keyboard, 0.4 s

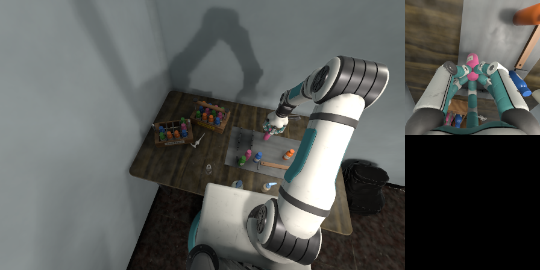R 397 802 520, 0 100 0, -85 0 -53, 18, tips 0 -17 146, 16 -5 146, 10 14 146, -10 14 146, -16 -5 146. Base. Camera 923, 0 86 52, 100 0 0

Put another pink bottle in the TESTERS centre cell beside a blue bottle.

> a54 r50 w2 e10 x15
